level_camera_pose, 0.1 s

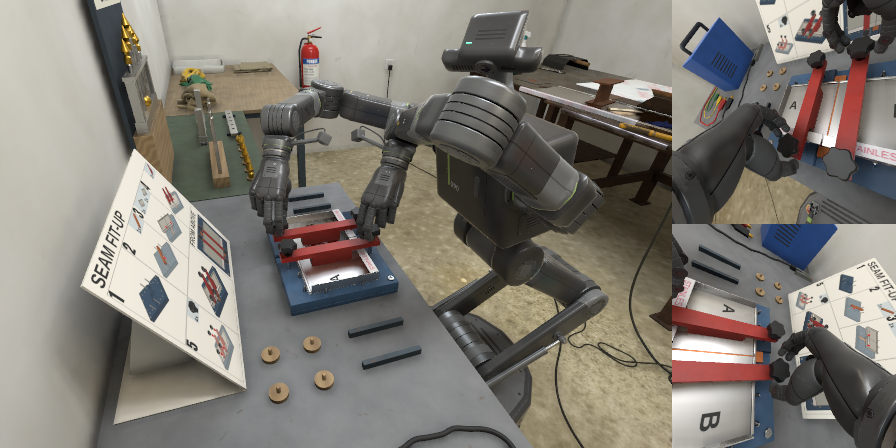R -119 451 699, 0 100 0, -15 0 -99, 46, tips 15 17 124, 24 77 125, 6 78 126, -10 40 66, -21 39 60. L 87 453 683, 0 100 0, 47 0 88, 46, tips 15 -16 124, 24 -77 126, 6 -77 125, -10 -40 66, -22 -39 60. Base. Camera 1353, 1 55 84, 100 -2 0
R470613425500600500485500401046t500500500i500500500m500500500r500500500l500500500 L522613421500600500547500588046t500500500i500500500m500500500r500500500l500500500 B500500500

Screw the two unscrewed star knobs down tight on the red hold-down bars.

R470613425500600500527500404038t500505500i499495500m500495500l500500499 L522614421501600500507500600038t500495500i500506500m501504501
